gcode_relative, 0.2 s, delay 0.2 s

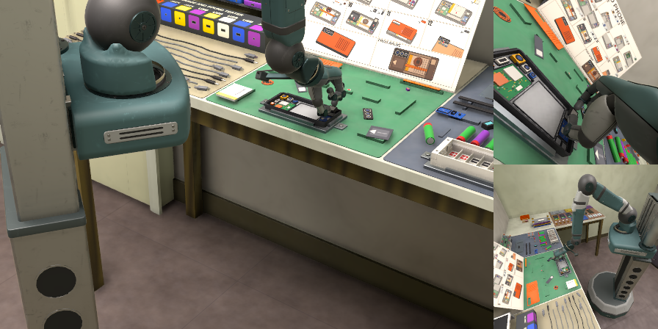R 524 214 20, 29 -4 -96, 79 57 22, 4, tips 18 32 107, 18 60 108, 7 44 65. Base. Camera -100 -1131 767, 26 82 -51, 95 -30 0

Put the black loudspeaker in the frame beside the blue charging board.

G91 G1 X0.7 Y-0.3 Z-2.2 A0.0 B0.0 C0.0 S1.2
M100 (thumb) -1.4 -1.7 0.6
M100 (index) -0.4 1.3 0.9
